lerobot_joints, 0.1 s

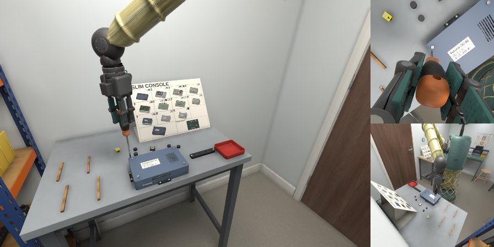R joints 129 19 30 88 136 57 115, 836 -171 227, 0 -3 -100, -99 -16 1, 31. Torso joints 664. Base. Camera 329 110 472, 57 -70 -44, -77 -63 1
{"j1.pos": 129.2, "j2.pos": 18.8, "j3.pos": 29.6, "j4.pos": 88.2, "j5.pos": 136.0, "j6.pos": 57.3, "j7.pos": 114.9, "grip.pos": 28, "t1.pos": 664.4, "forward.pos": 0.0, "left.pos": 0.0, "turn_left.pos": 0.0}

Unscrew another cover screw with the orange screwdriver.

{"j1.pos": 129.3, "j2.pos": 18.5, "j3.pos": 29.2, "j4.pos": 88.2, "j5.pos": 136.4, "j6.pos": 57.3, "j7.pos": 116.9, "grip.pos": 19, "t1.pos": 664.4, "forward.pos": 0.0, "left.pos": 0.0, "turn_left.pos": 0.0}
